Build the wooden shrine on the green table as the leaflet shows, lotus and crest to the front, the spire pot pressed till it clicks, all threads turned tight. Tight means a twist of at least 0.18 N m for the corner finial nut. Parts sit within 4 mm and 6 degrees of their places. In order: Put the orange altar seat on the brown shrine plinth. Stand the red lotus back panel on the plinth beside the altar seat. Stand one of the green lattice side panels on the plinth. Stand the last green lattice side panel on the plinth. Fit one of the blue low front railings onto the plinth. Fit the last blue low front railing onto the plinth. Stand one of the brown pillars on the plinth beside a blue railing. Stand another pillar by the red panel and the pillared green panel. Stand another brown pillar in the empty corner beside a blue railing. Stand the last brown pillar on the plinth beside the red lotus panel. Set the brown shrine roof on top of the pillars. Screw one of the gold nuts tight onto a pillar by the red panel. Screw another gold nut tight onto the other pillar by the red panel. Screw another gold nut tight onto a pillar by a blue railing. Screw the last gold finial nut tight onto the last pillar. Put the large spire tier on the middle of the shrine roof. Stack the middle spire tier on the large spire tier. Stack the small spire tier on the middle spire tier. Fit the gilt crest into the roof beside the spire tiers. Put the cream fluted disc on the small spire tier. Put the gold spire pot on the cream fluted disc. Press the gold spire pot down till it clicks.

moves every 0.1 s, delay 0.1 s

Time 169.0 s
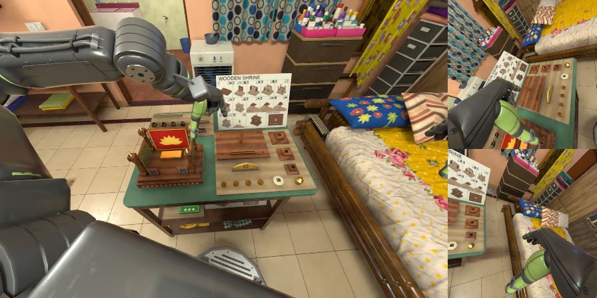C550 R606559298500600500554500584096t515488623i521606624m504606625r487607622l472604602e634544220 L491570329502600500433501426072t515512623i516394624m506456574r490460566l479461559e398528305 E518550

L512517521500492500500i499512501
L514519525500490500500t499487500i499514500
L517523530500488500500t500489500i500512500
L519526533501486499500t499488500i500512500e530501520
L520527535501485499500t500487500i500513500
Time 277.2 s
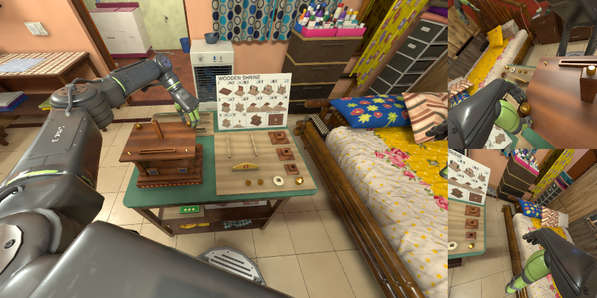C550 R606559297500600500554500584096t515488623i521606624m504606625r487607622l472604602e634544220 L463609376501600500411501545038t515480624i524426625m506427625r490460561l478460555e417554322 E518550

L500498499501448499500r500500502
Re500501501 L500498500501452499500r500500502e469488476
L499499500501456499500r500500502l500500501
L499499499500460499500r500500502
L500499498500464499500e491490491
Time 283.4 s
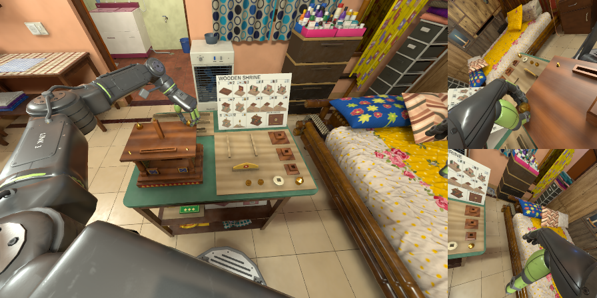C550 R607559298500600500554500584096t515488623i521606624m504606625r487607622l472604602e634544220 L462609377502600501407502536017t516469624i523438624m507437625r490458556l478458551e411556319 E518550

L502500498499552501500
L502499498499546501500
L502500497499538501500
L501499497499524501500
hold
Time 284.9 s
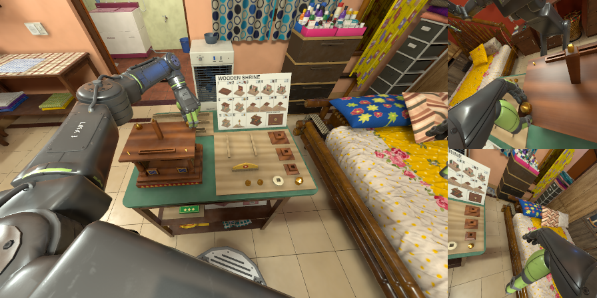C550 R606559297500600500554500584096t515488623i521606624m504606625r487607622l472604602e633544219 L463609376501600500428501570037t516479624i524427625m507428625r490459559l478459553e431554327 E518550

L498498498500444499500r500501504l500500502
Re500501502 L500498499501445499500t500499500r500500502l500500502e448494470
L501498499501449499500r500500502
L501498499501453499500r500500502e470488477
L500499499501456499500l500500502
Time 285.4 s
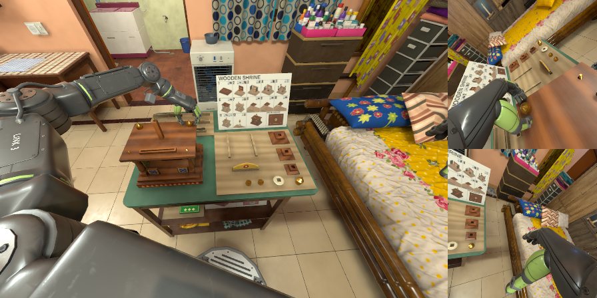C550 R607559298500600500554500584096t515488623i521606624m504606625r487607622l472604602e634544220 L463609377501600499402501480037t515479624i524427625m507427625r490460565l478460558e402551313 E518550

L500499499501461499500
L499500499500464499500e492487491
L500498499500465500500l501501501
L500498498500466500500
L501498499500466500500e502500502
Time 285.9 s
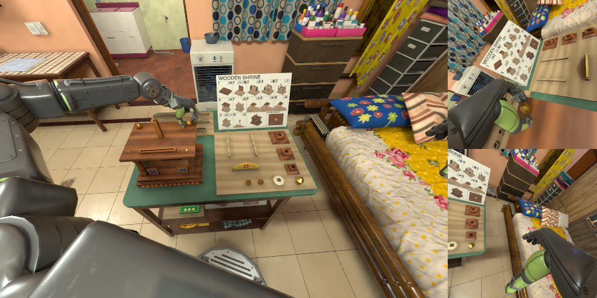C550 R607559298500600500554500584096t515488623i521606624m504606625r487607622l472604602e634544220 L463609377501600499438500422037t516479624i524427625m507427625r490460566l479461560e395544306 E518550

L500499500500464500500
L500499500501460500500
L500498500501456500500
L500499500500451500500
L500499500500448500500e536494526
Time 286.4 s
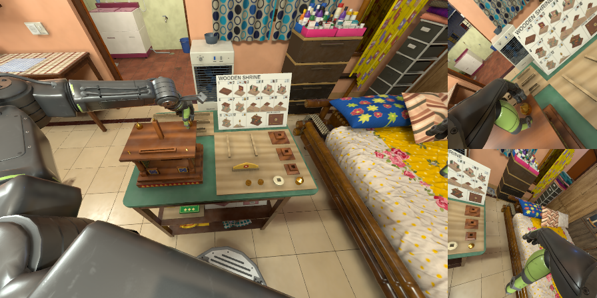C550 R607559298500600500554500584096t515488623i521606624m504606625r487607622l472604602e634544220 L463609376502600499506499400037t516479624i524427625m507427625r490460566l479461560e399544310 E518550

L500499500500446501500
L499499499500444501500
L499500498500444501500e547503523
L499500498499445500500
L499500499499445500500e543507515
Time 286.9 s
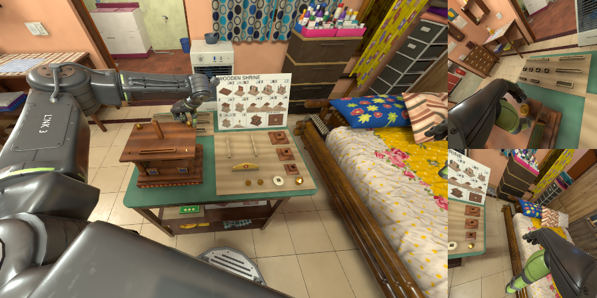C550 R606559298500600500554500584096t515488623i521606624m504606625r487607622l472604602e633544220 L463610376502600499587498451037t516479624i524427625m507427625r490460566l479461560e419544323 E518550

L499502498499447500500e543501512
L500501498499464501500e532497507
L500499499500485500500
hold
L498499499500500500500
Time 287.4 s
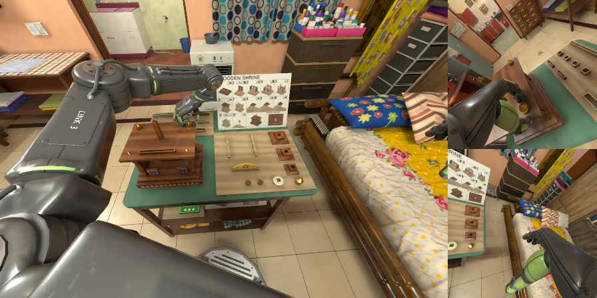C550 R606559297500600500554500584096t515488623i521606624m504606625r487607622l472604602e633544219 L463611376502600498599498512037t516479624i524427625m507427625r490460566l479461560e435544328 E518550

hold
Lt499497500i500502500m500503500
Lt499489500i500510500m500512500
hold
Lt500496500i500509500m500505500
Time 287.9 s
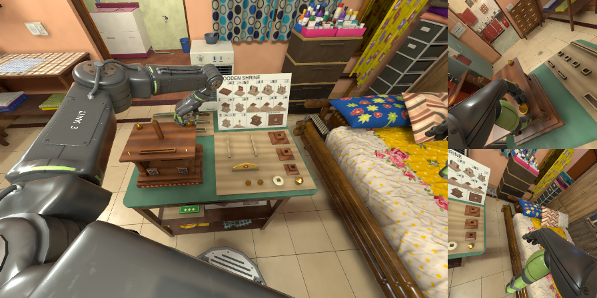C550 R606559297500600500554500584096t515488623i521606624m504606625r487607622l472604602e633544220 L463610376502600498599499512031t515476624i524430625m507431625r490460566l479461560e435544328 E518550

Lt500502500i500503501
Lt501494498i499501500m499505498l500500499
Lt502484495i499504498m499509496r500500497l500500497
Li499505498m499509497l501500497
L499499499500501500500t502484496i499507498m500509497r500500497
L498499499500518500500t501485496i499507498r500500497l501499497
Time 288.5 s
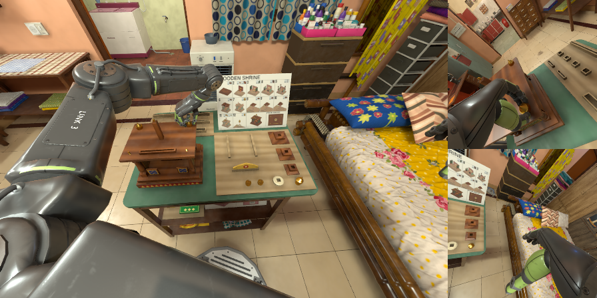C550 R606559297500600500554500584096t515488623i521606624m504606625r487607622l472604602e633544220 L463611376502600498599499512018t515470623i524437625m506437625r490460564l479461558e435544328 E518550

L498499499500540500500e475489493
L498499498500552499500t500485495r500500497
L498499498500554499500t500482494i499508497m500510496r500500497l500500498
L499500498500555500500t500479493i498510497m499511495l500500498e458492482
L499500499500555500500t500477492m499512495r499499498l500500498
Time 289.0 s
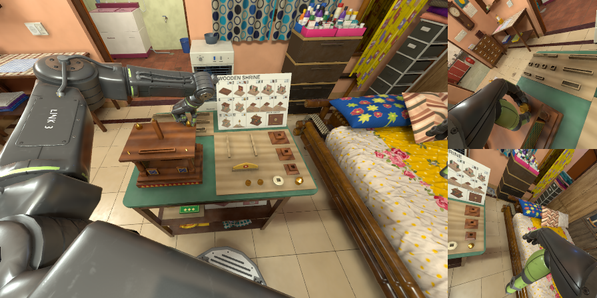C550 R606559297500600500554500584096t515488623i521606624m504606625r487607622l472604602e633544220 L462610376502600498585498447018t516470624i524437625m506437625r491460560l479460554e421540323 E518550

L499500499500555499500i498510497r499499498l500499498
L498500499500555499500
L498500498500551500500r500499499l500499499e466505476
L498500499500546500500
L499500499500542499500
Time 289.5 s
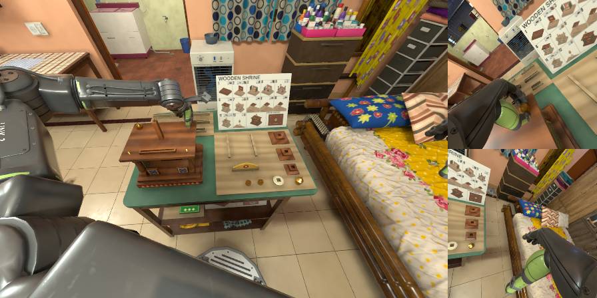C550 R606559298500600500554500584096t515488623i521606624m504606625r487607622l472604602e634544220 L463610376501600499501499400017t516469624i523437625m505437625r490459557l479459552e400541311 E518550

L499500499500537499500t499478492r500498499l500499499
L498500499500533499500
L498500500499532499500
L499500500500533500500
L500500500500533500500e503518505
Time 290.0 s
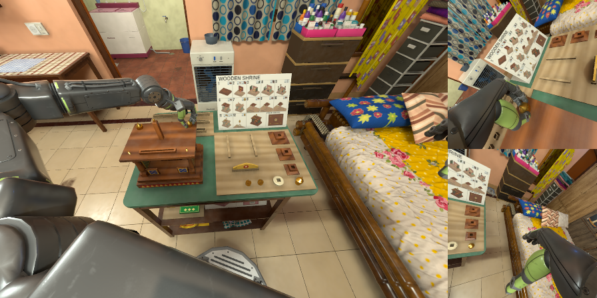C550 R607559298500600500554500584096t515488623i521606624m504606625r487607622l472604602e634544220 L462610376501600499437500422016t516469624i523437625m505437625r490457556l478458551e394544306 E518550

L500500500500533499500t498478492e505524507
Re500500501 L500499500500537499500e512526512
L500499500500544500500
L500500500499550500500
L500500499500553501500
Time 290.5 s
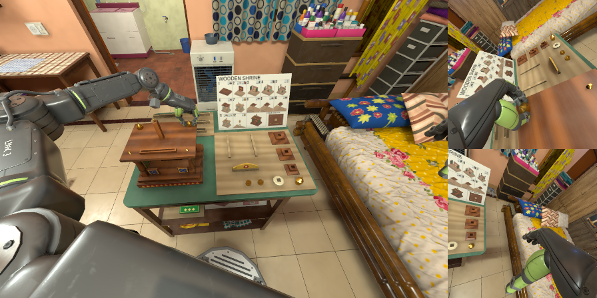C550 R607559298500600500554500584096t515488623i521606624m504606625r487607622l472604602e634544220 L462610377502600500402502479016t515469624i523438625m505437625r490457556l478458551e399554311 E518550

L500500499500555501500
L500500499499555501500e563500530
L500500499499555501500
L500499499500553501500
L501499499500546501500
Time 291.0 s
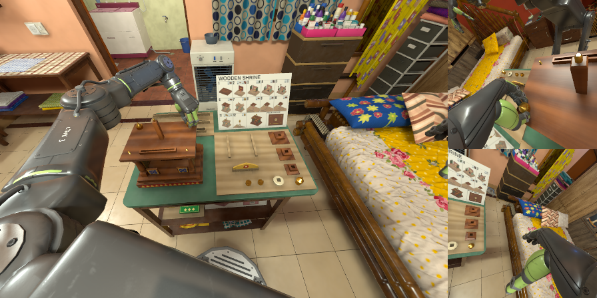C550 R607559298500600500554500584096t515488623i521606624m504606625r487607622l472604602e634544220 L462610376503600500429502570016t514469624i523438625m505437625r490457556l478458551e427556326 E518550

L501499498500528502500
L500499498500511502500
hold
Lt498479492
Lt499485495i499507498m500509496
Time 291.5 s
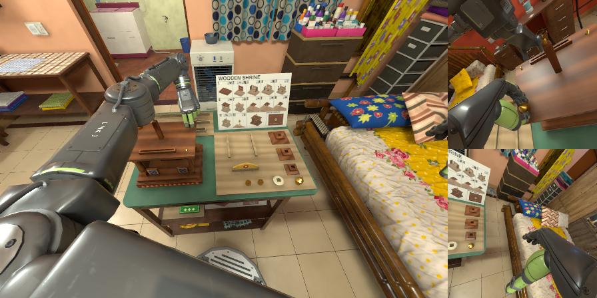C550 R606559297500600500554500584096t515488623i521606624m504606625r487607622l472604602e633544220 L462610376503600500466502594016t514469624i524438625m505437625r490457556l478458551e444556329 E518550

L500499498500499501500t500496499i500502499m500503499
L500498498500498501500t501501500i500499500m500499500
L500499499501497500500t500503500i500496500m500496500
L499498499501493500500t500504500i500494500m500494500
L499498499500474500500t500509500i500490500m501490500r500503503l500501501e468495495
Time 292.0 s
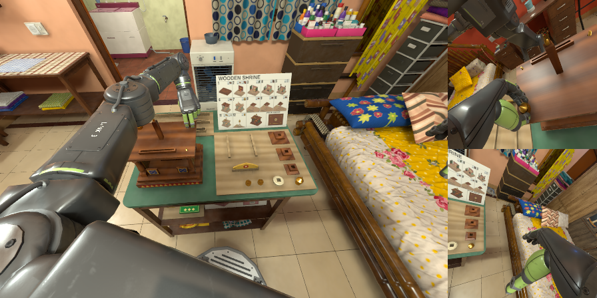C550 R606559297500600500554500584096t515488623i521606624m504606625r487607622l472604602e633544220 L463610376502600500463501593021t514471624i524436625m505436625r490457556l478458551e444556329 E518550

L498497498500455500500t501507500i500493500m501493500r500502506l501502505
L497497498500446499500r500501505l501503505
L498497498501445499500r500500503l501502506e434498476
L499498499500445499500r500500502
L500498499500445499500r500500502l500500503
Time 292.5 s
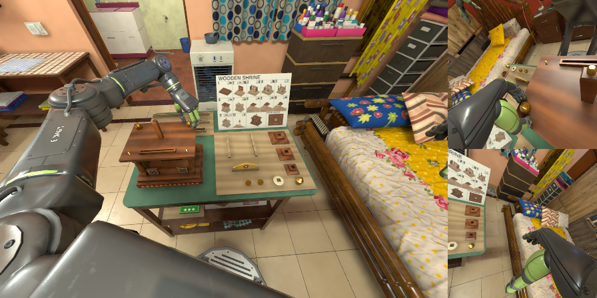C550 R606559297500600500554500584096t515488623i521606624m504606625r487607622l472604602e634544220 L462609376501600500410501543037t515479624i524427625m506427625r490459561l479461556e416554322 E518550

L501499499501448499500r500500502e458493472
Re500499500 L501498499501452499500r500500502e469486476
L500498499501457499500r500500502l500500501
L499500499501463499500r500500502
L500499499501465499500
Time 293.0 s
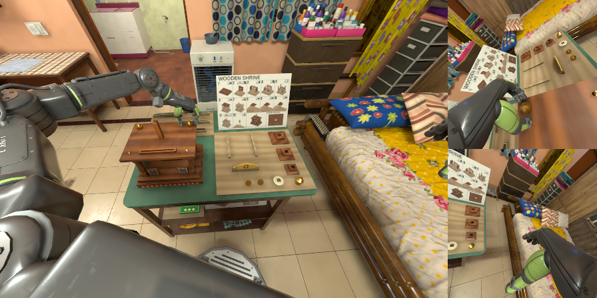C550 R607559298500600500554500584096t515488623i521606624m504606625r487607622l472604602e634544220 L462609377501600499411500455038t515479624i524427625m506427625r490459564l479461559e396549309 E518550

L500499499500466500500e497488496
L500498499500466500500
L501498499500465500500e502500502
L501499499500463500500
L500499500501459500500
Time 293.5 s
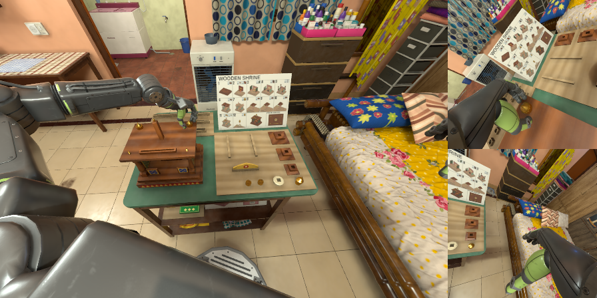C550 R607559298500600500554500584096t515488623i521606624m504606625r487607622l472604602e634544220 L462609376501600499454499411038t515479624i524427625m506427625r490460566l479461559e394546306 E518550

L500498500501456500500
L500499500500451500500e527495522
L499499500500447500500
L499498500500445501500e544494528
L500499499500444501500
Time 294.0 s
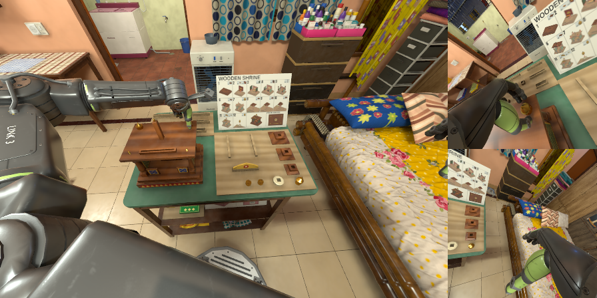C550 R606559298500600500554500584096t515488623i521606624m504606625r487607622l472604602e634544220 L462610377502600499536498407038t515479624i524427625m506427625r490459566l479461559e405545315 E518550

L500499499500444501500
L500501498499444500500e545507519
L499502498499445500500e544503515
L499502498499447500500e544496512
L499500499499466501500
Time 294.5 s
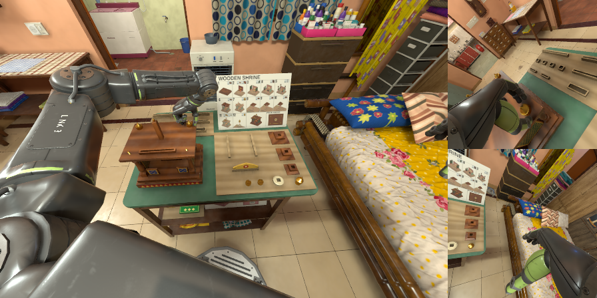C550 R606559298500600500554500584096t515488623i521606624m504606625r487607622l472604602e633544220 L462610376502600499598498482038t515479624i524427625m506427625r490459566l479461559e428546326 E518550

hold
L499500498500498500500
hold
hold
Lt500496500i500504500m500504500
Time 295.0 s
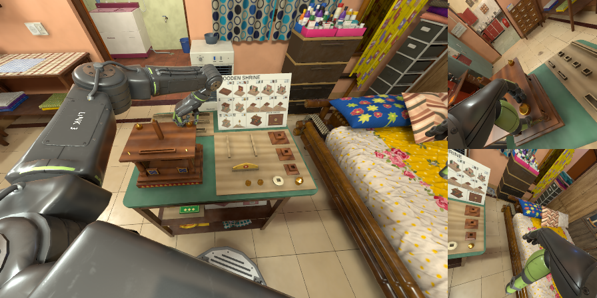C550 R606559297500600500554500584096t515488623i521606624m504606625r487607622l472604602e633544219 L462611376501600499599499513038t515479624i524427625m506427625r490460566l479461559e435545328 E518550

Lt500489500i500511500m500512500
Lm500511500
Lt500497500i499500500m500501500
Lt501493498i499501499m500502498r500500498l500499498
Lt501486496i499504499m500505497r500500497l501500497
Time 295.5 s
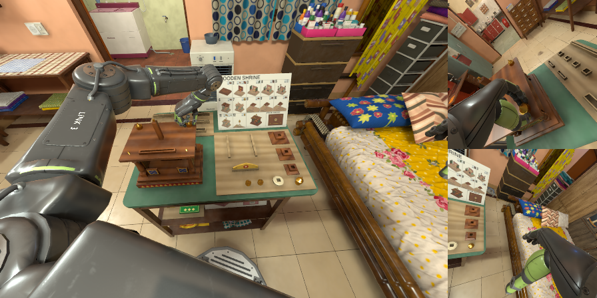C550 R606559297500600500554500584096t515488623i521606624m504606625r487607622l472604602e633544220 L462611376502600498599499513021t515472624i524436625m506436626r490460566l479461559e435545328 E518550

L498499499500503500500t502484495i499507498m500507497l501499497
L498499499500522500500t501484495i499506498m500508497r500500497l501499497e487491496
L498499499500544499500t501487497i500505499m500508498r499500497
L499499498500555499500t499491498i500503500m500506499l500500498
L499499498500557500500t499489497i500504499m500506498r500500497l500500498e459490484
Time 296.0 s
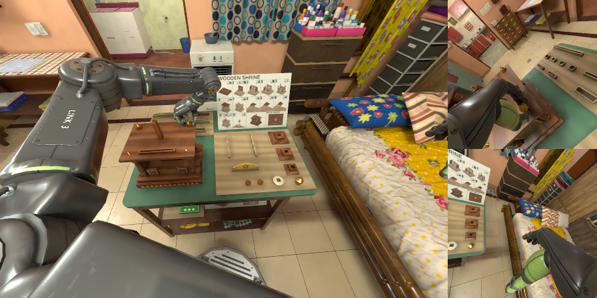C550 R606559297500600500554500584096t515488623i521606624m504606625r487607622l472604602e633544219 L462611376502600498598498480017t517469623i523437624m506436624r490459561l479460555e428542326 E518550

L499500498500558500500t499487496i499505499m499507497l500500498
L499500498500558500500t499485495i499506498m499508497r500499497l500499498
L499500498500558499500l500499498e454504473
L499500498500557499500t499484495i499507498m500509497
L499499498500551499500r500499499l500499499
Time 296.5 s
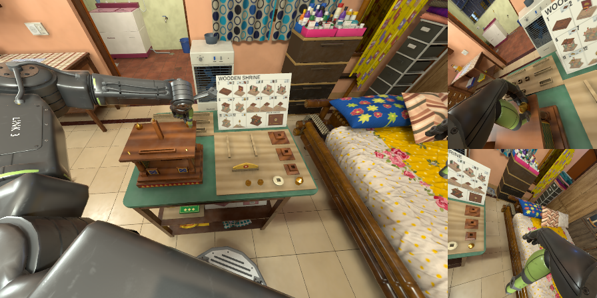C550 R606559298500600500554500584096t515488623i521606624m504606625r487607622l472604602e633544220 L462610376501600498540498408017t517469624i523438625m505436625r490459558l479459553e405540315 E518550

L499499499500544499500
L499500500500540499500e487501488
L499500499500536500500t498485495r499499499
L499499500500533499500
L499499500500532499500
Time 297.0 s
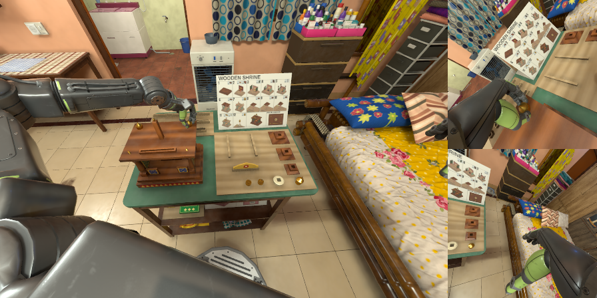C550 R607559298500600500554500584096t515488623i521606624m504606625r487607622l472604602e634544220 L463610376501600499451500413016t517468624i523437625m506436625r490458556l478458551e395542306 E518550

L500499500500533499500e501519504
L500499500500535500500e504527507
Re500500500 L500499500501537500500t497486495i499505498m500508497e510527510
L500499500501540500500t497484495i499506498m500509497e517525514
L500499500500547500500
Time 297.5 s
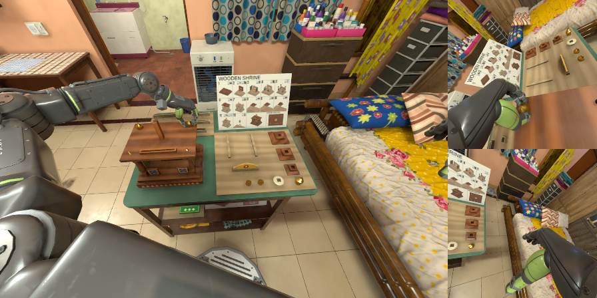C550 R607559298500600500554500584096t515488623i521606624m504606625r487607622l472604602e634544220 L462610376501600499412501452016t517469624i523438625m506437625r489457556l478458551e396552308 E518550

L500499500500548500500
L501499499500530500500
L501499499500512500500
hold
Lt494484494
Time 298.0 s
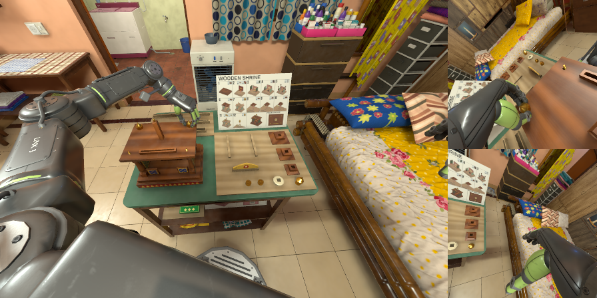C550 R606559298500600500554500584096t515488623i521606624m504606625r487607622l472604602e634544219 L462610376503600500401503516016t518469624i523438624m505438625r489457556l478458551e407558316 E518550

L501499499500503501500t494482494i499507498
L501499500500516501500t494480493i499508498m501509496
L500499501500529501500
L501499501500535501500
L501499501500533500500
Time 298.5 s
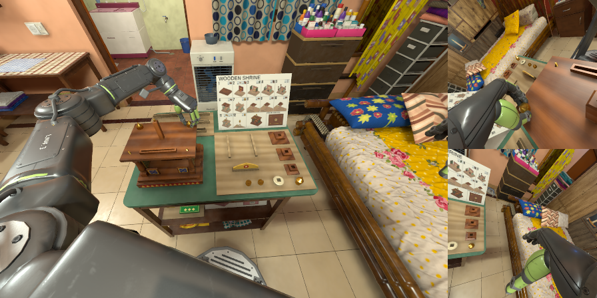C550 R607559298500600500554500584096t515488623i521606624m504606625r487607622l472604602e634544220 L462610376502600500405502531016t518469624i523438625m506438625r489457556l478458551e414558321 E518550

L500499500500521500500t491481493
hold
Lt488481492i499509497
hold
L500499500501504501500
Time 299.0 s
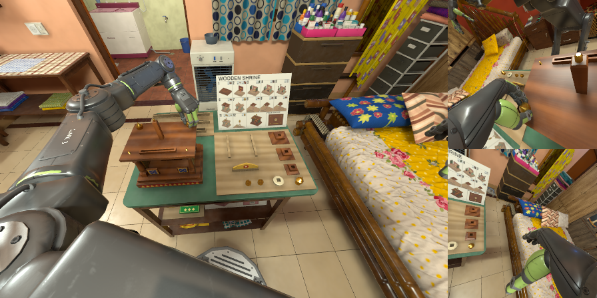C550 R606559298500600500554500584096t515488623i521606624m504606625r487607622l472604602e633544220 L462610376503600499423503563016t521468624i523437625m506437625r489457556l478458551e424558325 E518550

L501499500501517501500t488482493i499507498
L501498500501527501500
L501498500500525501500
L501499500500519501500
L500499500501516501500
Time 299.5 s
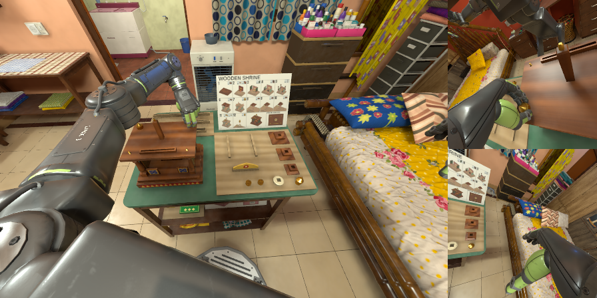C550 R607559298500600500554500584096t515488623i521606624m504606625r487607622l472604602e634544220 L462610376503600499443502582015t521467623i524438625m506436625r489457556l478458551e436558328 E518550

L502499499501516500500i499503499m499512496e525495504
L502499499500514500500
L502498500501509501500
hold
Lm500513495
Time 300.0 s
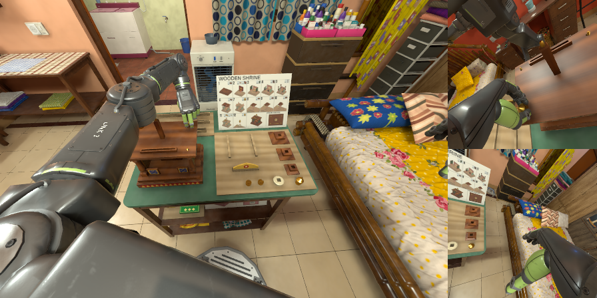C550 R607559298500600500554500584096t515488623i521606624m504606625r487607622l472604602e634544220 L462611376503600499464502593012t520465623i523441624m506436625r489457556l478458551e445556330 E518550

hold
Lt494489496i500502499m500510496e507495502
Re500501501 Lt496495499i500501500m500504499
L503499500501501500500t500501500i500499500m500499500
Lt499503500i500497500m500497500
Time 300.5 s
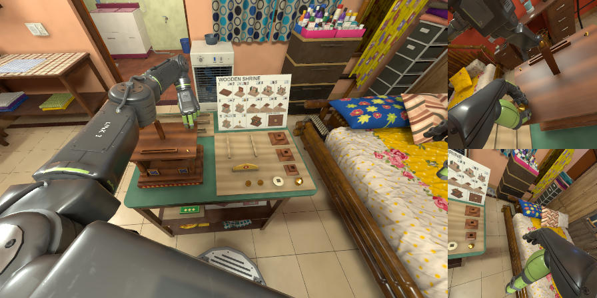C550 R607560298500600500554500584096t515488623i521606624m504606625r487607622l472604602e634545220 L462612376502600499464501593012t520466623i523441624m506436625r489457556l478458551e446556330 E518550

Lt498505500i500495500m500495500
Lt496517500i501483500m500485499r500502503l500500502
Lt495522500i501478500m500482500r500502506l501502505
L498498498t496517500i499481500m500483500r501502506l500501503
Lt498507501i499493501m500489500r500500503l501502505
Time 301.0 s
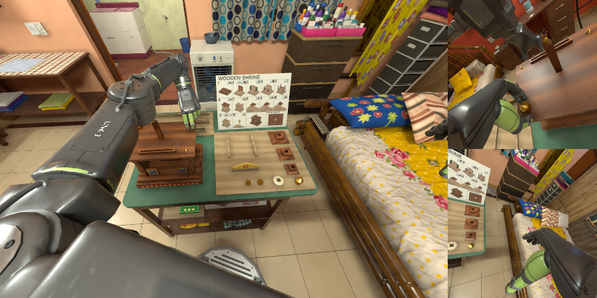C550 R606559298500600500554500584096t515488623i521606624m504606625r487607622l472604602e633544219 L463611376503600500465501594044t518482624i525424625m506422625r490459559l478459553e446555329 E518550

Li499501501m500497500r500500502
L499499498500499500500t499499500m500503500r500500502
L499496498500493500500m500505501r500500502l500500502e495495501
Re500500501 L499491498500486500500r500500502e482491500
L497487498500479500500m500502500r500500502l500500501e470490497
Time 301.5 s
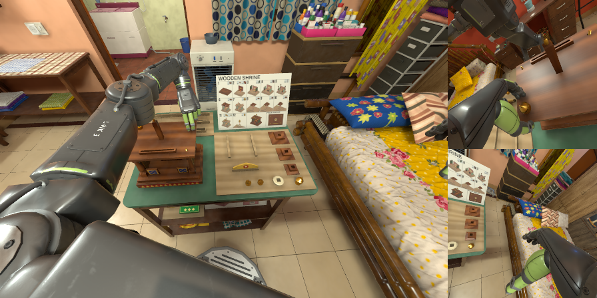C550 R606560297500600500554500584096t515488623i521606624m504606625r487607622l472604602e633544219 L462611376502600500461501592057t515488624i523418626m506416625r490460564l479461558e444555329 E518550

L496486496500475500500e462491494
L497479497500470499500e458487490
L498480497500465499500e455487486
L502482496500462500500
L508486492500462500500
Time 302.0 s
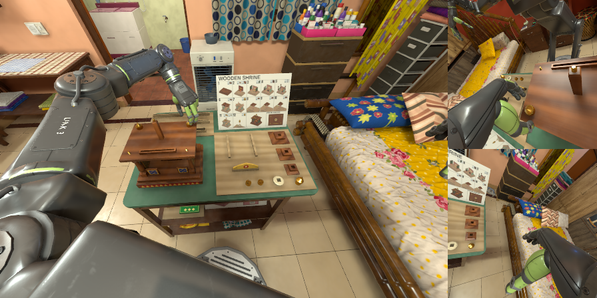C550 R606559297500600500554500584096t515488623i521606624m504606625r487607622l472604602e634544219 L462601376502600500422502563056t515488624i523418626m506418625r490460566l478461559e423547325 E518550

L522498484501466499500
L536511476501472499500
L543519471501477499500e483498489
L544521470500478499500
L544521470500479499500
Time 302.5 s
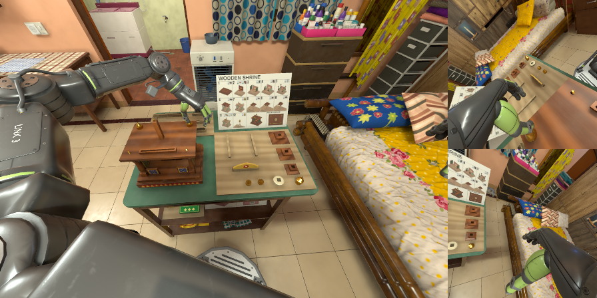C550 R607559298500600500554500584096t515488623i521606624m504606625r487607622l472604602e634544220 L475602368502600500401502510056t515488624i523418626m506418625r490460566l478461559e406545316 E518550

L544521471501479499500
L541519473501480499500e513488507
L538518474501482499500e521480510
L534517477501483500500e525484512
L532516477500484500500e526496513
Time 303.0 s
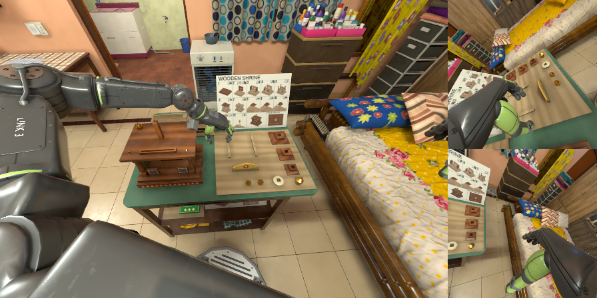C550 R606559298500600500554500584096t515488623i521606624m504606625r487607622l472604602e634544220 L497614354502600500404502473056t515488624i523418626m506418625r490460566l478461559e410540318 E518550

L532515478500485499500e522512513
L535516477500483499500e522531514
L538517476500479499500e529540515
Re500502503 L539521476501475498500e540539515
L537523478501471498500e549538512
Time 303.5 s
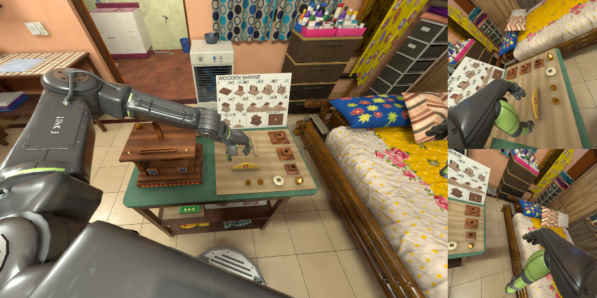C550 R607559298500600500554500584096t515488623i521606624m504606625r487607622l472604602e633544220 L516623341501600499417500445056t515488624i523418626m506418625r490460566l478461559e423548325 E518550

L529525483501466498500e550535508
Re500498498 L519528489500463499500
L510527493500463499500
L503524498500465499500
L499522500500470499500
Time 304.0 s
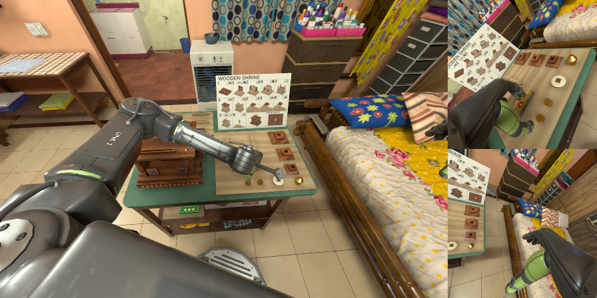C550 R606559298500600500554500584096t515488623i521606624m504606625r487607622l472604602e633544220 L529636334502600499457500410056t515488624i523418626m506418625r490460566l478461559e447567328 E518550

L499518500500475500500
L500513500500480500500e519515494
L499509500500486500500e514509496
L499506500500491500500e509505497
hold
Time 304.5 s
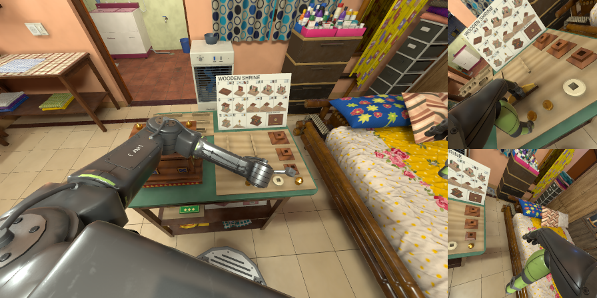C550 R606559298500600500554500584096t515488623i521606624m504606625r487607622l472604602e633544220 L530647333502600500504500400056t515488624i523418626m506418625r490460566l478461559e458578325 E518550

L498500500500498500500
hold
L499499499
hold
hold
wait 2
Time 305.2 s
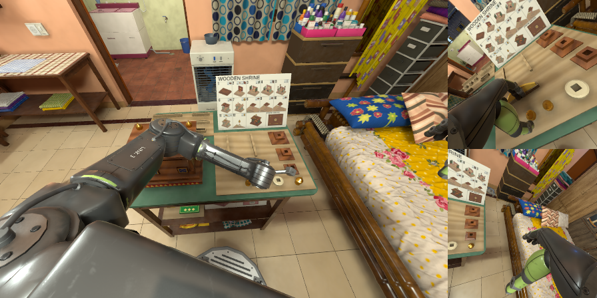C550 R606560298500600500554500584096t515488623i521606624m504606625r487607622l472604602e633544220 L529648333502600500510499401056t515488624i523418626m506418625r490460566l478461559e459579324 E518550

hold
L499498499
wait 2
L494497498500500501500
L490497496499501502500
L491502496
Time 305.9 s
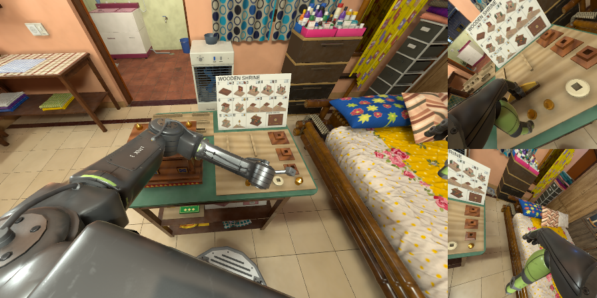C550 R606560298500600500554500584096t515488623i521606624m504606625r487607622l472604602e633544220 L528648333501600499510499400056t515488624i523418626m506418625r490460566l478461559e459579325 E518550

L495506498
L498506499
L499503499
hold
hold
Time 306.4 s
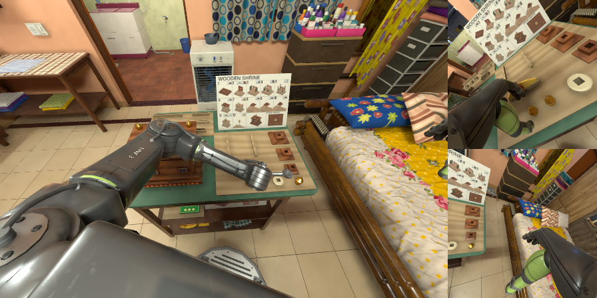C550 R606560298500600500554500584096t515488623i521606624m504606625r487607622l472604602e633544220 L527650332500600499509499400056t515488624i523418626m506418625r490460566l478461559e457580324 E518550

L500509499t500494500i500506500m500506500
L501520499t500488500i500512500m500512500
L500523498t500488500i500512499m500512500
L499518499t500490500i500513499m500512500e505507497
L499510499500500500500t500491500i500511500m500511500e504502499
